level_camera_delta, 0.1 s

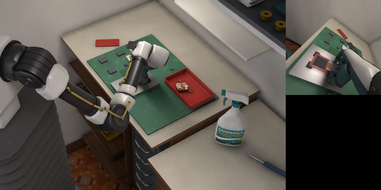R -25 1256 1268, -5 100 -5, -48 2 88, 19, tips 17 23 107, 17 69 107, 7 45 63, -10 43 56, -22 42 51. Base. Camera 2172, -1 73 68, 100 1 0

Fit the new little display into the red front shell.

R501501499500500500485t500507498i501493497m500500500r500500500l501499501 B500500500
